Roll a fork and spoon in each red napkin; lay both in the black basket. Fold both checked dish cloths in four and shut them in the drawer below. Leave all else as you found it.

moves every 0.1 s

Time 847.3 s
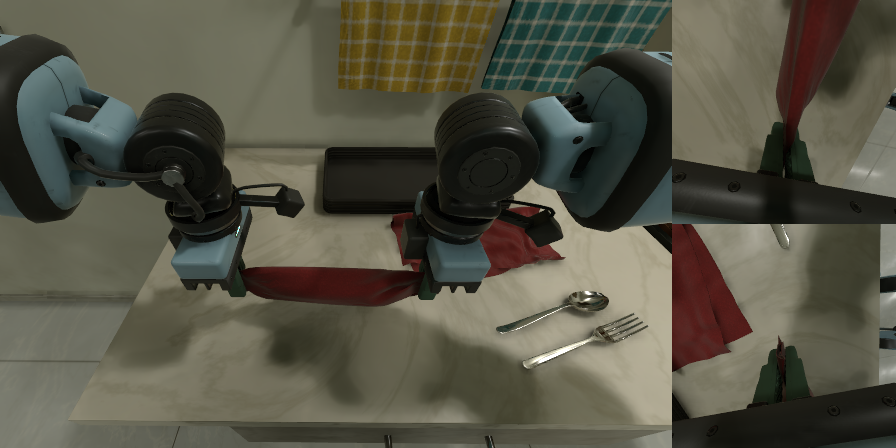C546 R536589306500600500500500400006e610524286 L473590308499600500500500400004e403515282 E500545

B501495500
B501496500
B500496500
B500496500
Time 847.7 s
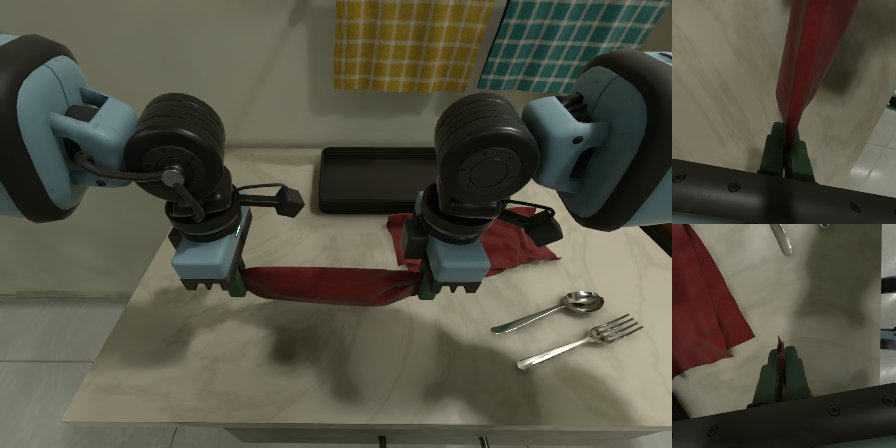C546 R536589306500600500500500400006e610524286 L473590308499600500500500400004e403515282 E500545

B501497500
B501497500
B500497500
hold
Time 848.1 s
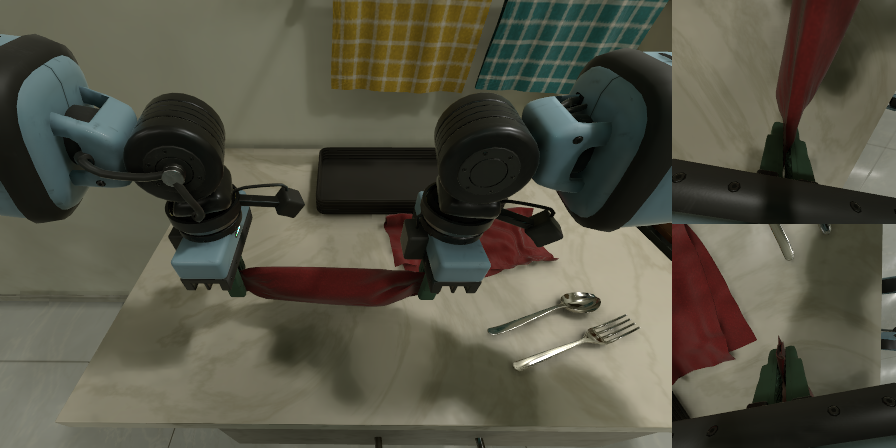C546 R536589306500600500500500400006e610524286 L473590308499600500500500400004e403515282 E500545

B500498500
hold
B501498500
hold
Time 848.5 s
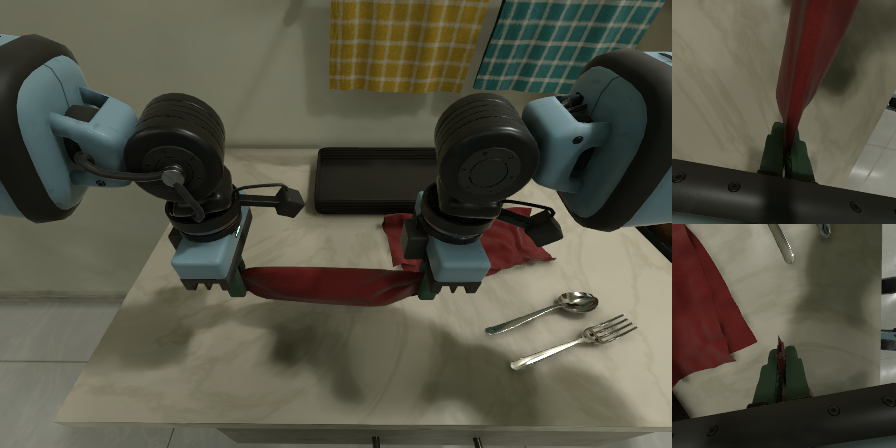C546 R536589306500600500500500400006e610524286 L473590308499600500500500400004e403515283 E500545

hold
hold
hold
hold
